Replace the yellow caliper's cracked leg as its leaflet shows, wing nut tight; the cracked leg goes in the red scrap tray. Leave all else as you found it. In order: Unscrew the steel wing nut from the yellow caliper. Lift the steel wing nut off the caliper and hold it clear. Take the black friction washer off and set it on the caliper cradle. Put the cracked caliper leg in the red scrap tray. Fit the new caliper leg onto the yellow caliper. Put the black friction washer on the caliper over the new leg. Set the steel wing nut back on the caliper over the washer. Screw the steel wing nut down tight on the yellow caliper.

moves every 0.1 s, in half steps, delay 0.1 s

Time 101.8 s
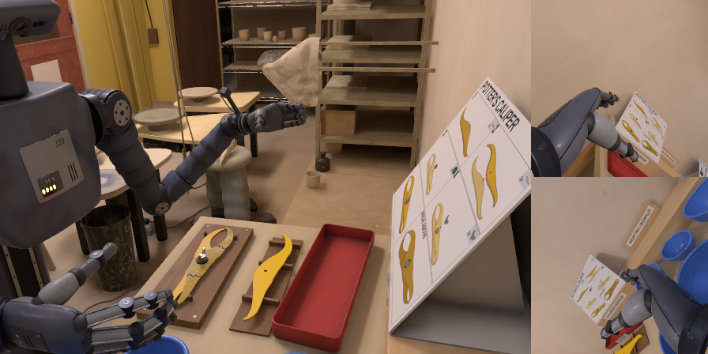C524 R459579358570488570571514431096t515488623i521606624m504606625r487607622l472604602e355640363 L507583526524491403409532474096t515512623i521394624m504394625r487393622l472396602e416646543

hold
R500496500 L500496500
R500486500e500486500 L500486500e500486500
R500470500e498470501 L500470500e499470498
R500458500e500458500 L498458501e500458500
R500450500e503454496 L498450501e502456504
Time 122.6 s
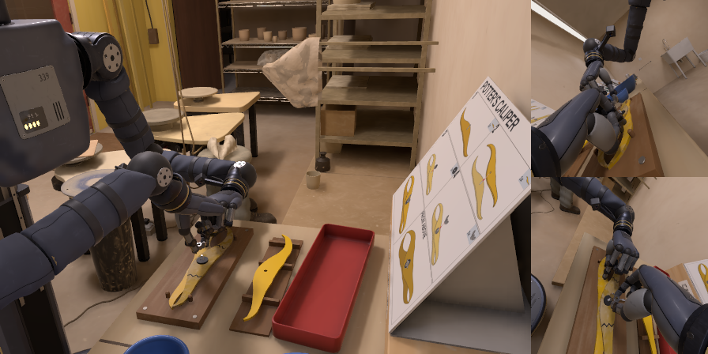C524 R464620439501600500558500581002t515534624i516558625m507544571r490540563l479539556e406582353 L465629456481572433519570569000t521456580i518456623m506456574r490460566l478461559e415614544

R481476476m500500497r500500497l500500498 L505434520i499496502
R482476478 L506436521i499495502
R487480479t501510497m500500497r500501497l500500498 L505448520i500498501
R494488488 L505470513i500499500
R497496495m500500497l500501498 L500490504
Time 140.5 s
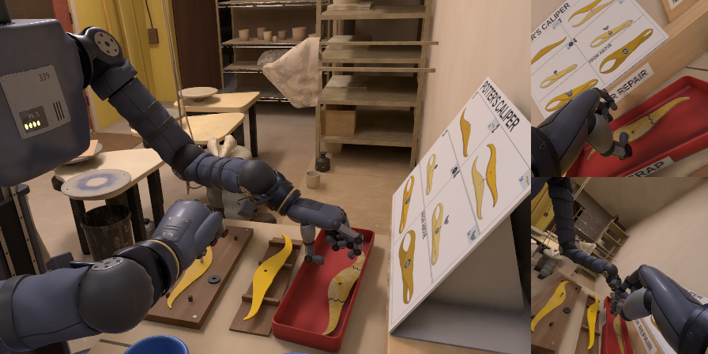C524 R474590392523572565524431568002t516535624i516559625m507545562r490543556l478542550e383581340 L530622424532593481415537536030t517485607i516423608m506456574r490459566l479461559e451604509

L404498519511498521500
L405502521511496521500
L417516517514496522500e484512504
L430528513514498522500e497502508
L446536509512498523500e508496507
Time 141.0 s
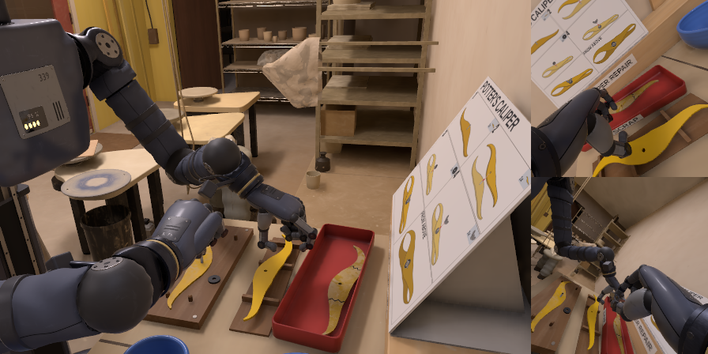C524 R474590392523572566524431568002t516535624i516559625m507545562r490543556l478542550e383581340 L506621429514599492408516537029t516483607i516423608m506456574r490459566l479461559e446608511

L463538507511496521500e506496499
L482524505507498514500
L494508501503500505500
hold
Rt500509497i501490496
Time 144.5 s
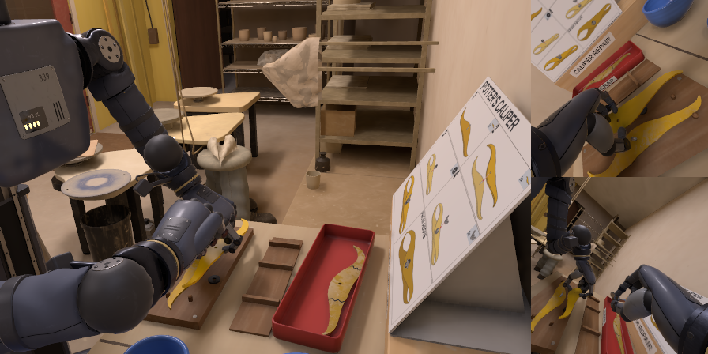C524 R474590392523572566524430568002t516535624i516559625m507545562r490543556l478542550e383581340 L471625439500600499407501536018t517476607i517432607m506455563r490458556l478459551e435614520

L477508507
hold
L500500500
hold
L500500500501500502500
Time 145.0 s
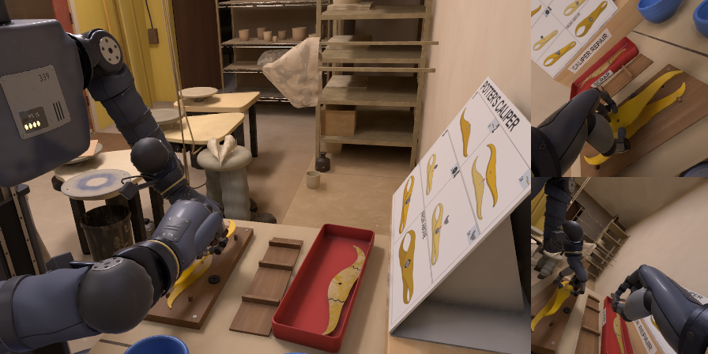C524 R474590392523572566524431568002t514535624i516559625m507545562r490543556l478542550e383581340 L465627441500600500407500536018t517476607i517432607m506455563r490458556l478459551e432615522

L497502499506500504500
L496502497510496506500
Rt502510497i502490497 L498504496511494508500
L498504496511496508500
L497506499
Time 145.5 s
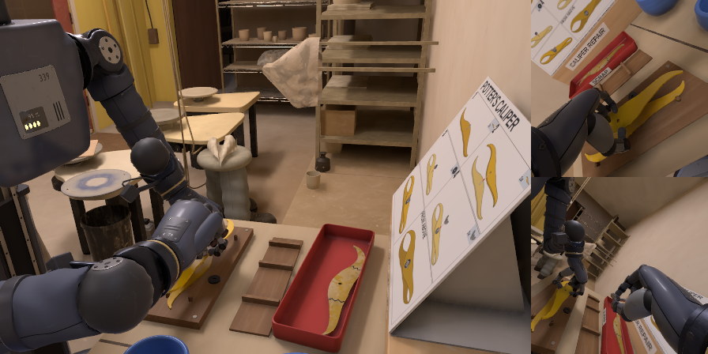C524 R474590392523572565524431568002t514535624i516559625m507545562r490543556l478542550e383581340 L464628441496600506406494533018t517476607i517432607m506455563r490458556l478459551e433615518

L498506501
L498508501
L500510500
L500510500
L498510501
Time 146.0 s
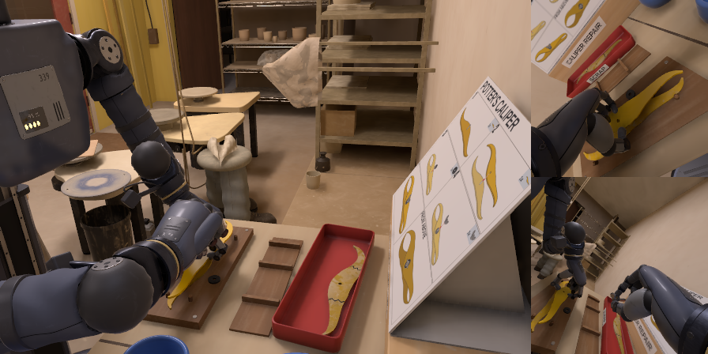C524 R474590392523572565524431568002t515535624i516559625m507545562r490543556l478542550e383581340 L464630441494599508406491533018t517476607i517432607m506455563r490458556l478459551e432615517

L498508501
L500508500
L500508500
L500510500
L500510500
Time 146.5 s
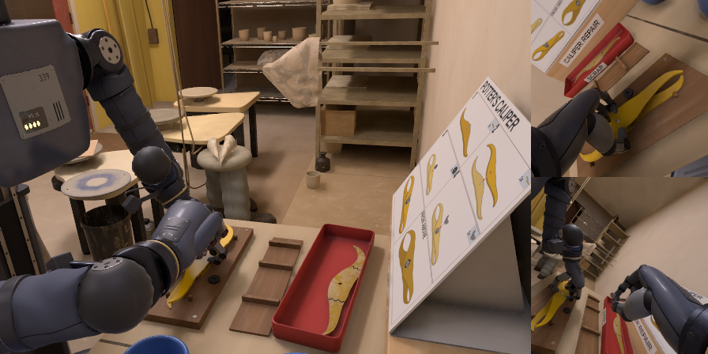C524 R474590392523572565524431568002t515535624i516559625m507545562r490543556l478542550e383581340 L464632441494599508406491533018t517476607i517432607m506455563r490458556l478459551e431615518

L500508500t501494498i501506499r500499500
L498506501t500498499i500502500
Rt503511497i501491497 L500500500t500501500i500499501r500501500
Lt500502500i500498501r500501500
Lt499504500i499497500
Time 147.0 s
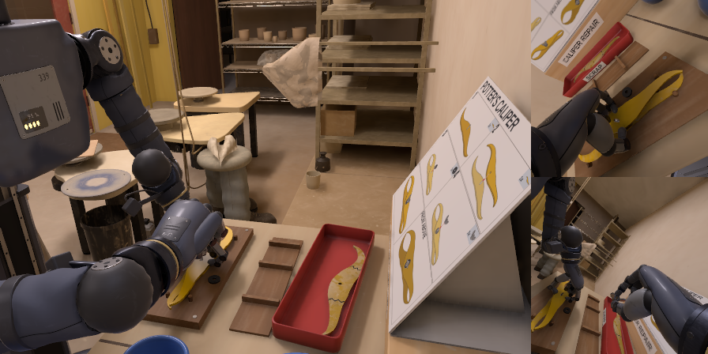C524 R474590392523572565524431568002t516535624i516559625m507545562r490543556l478542550e383581340 L464633441494599508406492533019t517477607i517431607m506455563r490457556l478459551e431615518

Lt499505501i499496500
Lt499505500i499494500m500501505r500500503l500501501
Rt500510497i501490497 Lm500501506r500501504l500502505
Lt500501499m500500506r500501507l500501504
Lm500500506l500501503
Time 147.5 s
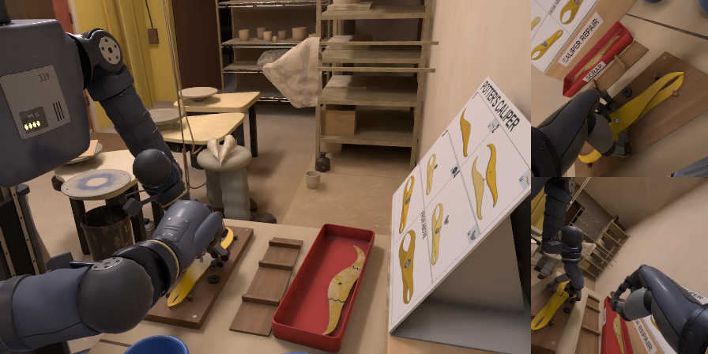C524 R474590392523572565524431568002t517535624i516559625m507545562r490543556l478542550e383581340 L464633441494599508406491533028t516483607i516425608m506456567r491459559l478460553e431615518

Lm500500505r500501504l500500502
hold
Lm500500502r500500502l501500502
hold
Ll500500502
hold
L500492500l500500501
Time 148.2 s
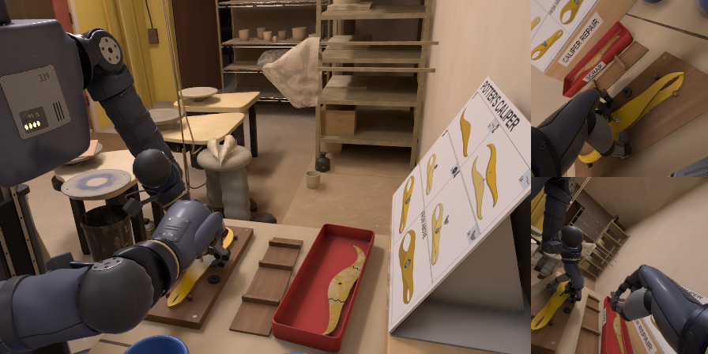C524 R474590392523572565524431568002t517535624i516559625m507545562r490543556l478542550e383581340 L464633440494599508406491533028t516483607i516424608m506456574r491460566l478460559e431615518

L500478500t500499500i500501500
Rt499509497 L500474500500510500500t501494500i501505500
L498478501497524499500
L500478500496534500500i501505500
L502476499496536500500i500503500
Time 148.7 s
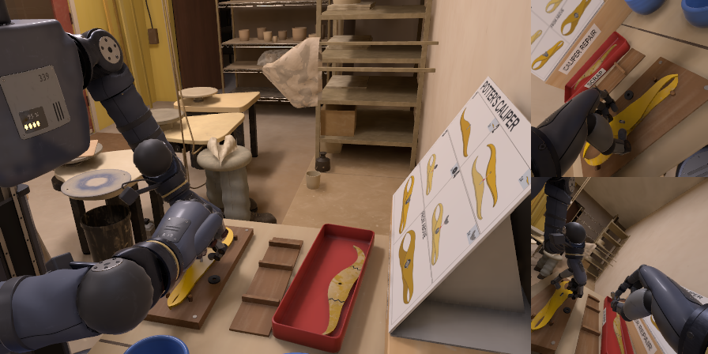C524 R474590392523572566524430568002t515535624i516559625m507545562r490543556l478542550e383581340 L464628440495600508410492544021t517478607i517429608m506456574r491460566l479461559e433614518

L505478493497536499500
L509484482496536502500t500502500
L514492475496536502500t500500499i501503499
L514498475496536500500t500498499i500501500
L513500478496536500500t500497499i500503499m500500499
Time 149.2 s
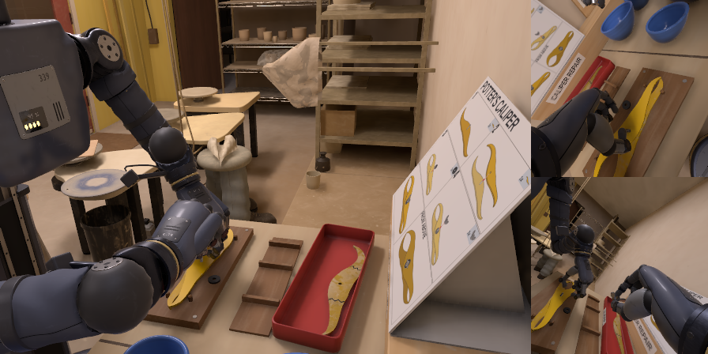C524 R474590392523572566524431568002t515535624i516559625m507545562r490543556l478542550e383581340 L466624436497600506431494572019t517478606i517432607m506456574r491460566l479461559e440611522

L514500479496536500500t500499500i500499500m499500500
L514502479496536500500t500499501i500498501m500500501
L512504480496536500500m500500501
L509506482496536500500
L510508484496536500500
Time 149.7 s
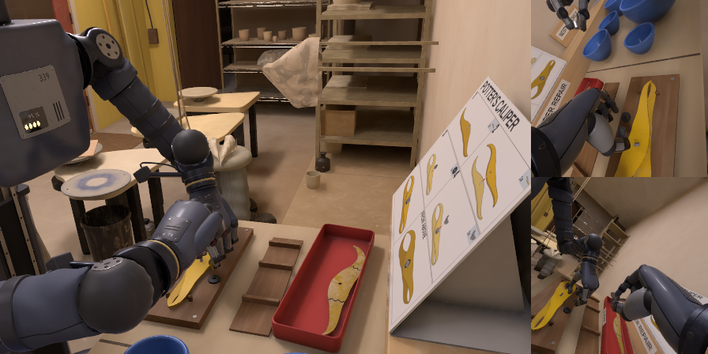C524 R474590392523572565524431568002t515535624i516559625m507545562r490543556l478542550e383581340 L470625430499600504460496591017t517475607i517431608m506456575r491460566l479461559e447607523

L507512487496534500500
L506512490496534500500
L505514493497536499500
L505512493497536499500
L504510496496526502500
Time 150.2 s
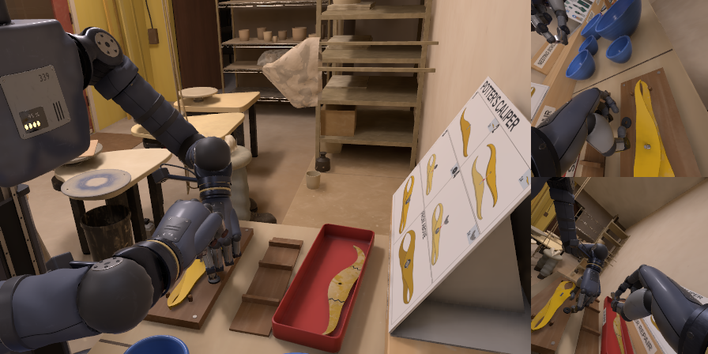C524 R474590392523572565524431568002t515535624i516559625m507545562r490543556l478542550e383581340 L472628427500600501493499600017t517475607i517431608m506456575r491460566l479461559e452603524

hold
L498500501500502500500
hold
L500500500
hold
